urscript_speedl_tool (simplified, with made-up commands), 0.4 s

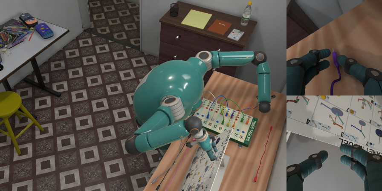R 325 1113 705, 50 86 -4, -1 5 100, 21, tips 0 -20 145, 12 18 146, -12 19 147. L 822 1401 1311, 37 54 75, 60 48 -64, 12, tips 0 14 144, 12 -15 146, -12 -16 146. Base. Camera 2193, 0 72 69, 100 0 0

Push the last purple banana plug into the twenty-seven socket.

right: speedl(in_tool([0.000, 0.000, 0.000, 0.00, 0.00, 0.00]), a=5)
right: rq_move(213)
right: set_thumb([0.000, 0.000, 0.000])
right: set_index([0.000, 0.000, 0.000])
right: set_middle([0.000, 0.000, 0.000])
left: speedl(in_tool([-0.022, 0.016, 0.035, -0.01, 0.01, 0.01]), a=5)
left: rq_move(239)
left: set_thumb([0.000, 0.004, 0.007])
left: set_index([0.000, 0.000, 0.005])
left: set_middle([0.000, 0.003, 0.005])
set_base([0.000, 0.000, 0.000])
